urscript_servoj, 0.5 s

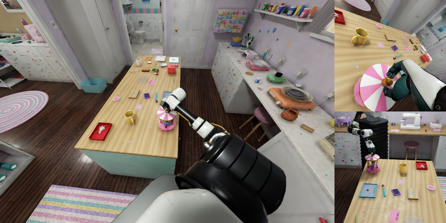R joints 7 41 96 31 -66 15, 479 -465 200, -1 -1 -100, 98 -17 -1, 32, tips 15 23 124, 24 70 125, 7 71 125, -10 41 65, -22 39 60. Torso joints 458. Base. Head -44 47. Camera 48 -58 803, 50 -47 -73, -69 -72 0
servoj([0.1279, 0.7077, 1.6717, 0.5477, -1.1585, 0.2545])
rq_move(170)
set_thumb([0.015, 0.023, 0.124])
set_index([0.024, 0.070, 0.125])
set_middle([0.007, 0.071, 0.125])
set_ring([-0.010, 0.041, 0.065])
set_little([-0.022, 0.039, 0.060])
set_torso([0.458])
set_base([0.000, 0.000, 0.0000])
set_head([-0.7616, 0.8125])

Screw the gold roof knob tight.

servoj([0.3455, 0.8014, 1.3601, 1.2371, -1.3285, -0.8557])
rq_move(185)
set_thumb([0.015, 0.027, 0.124])
set_index([0.024, 0.066, 0.125])
set_middle([0.007, 0.066, 0.125])
set_ring([-0.010, 0.040, 0.066])
set_little([-0.021, 0.039, 0.060])
set_base([0.000, 0.000, -0.0003])
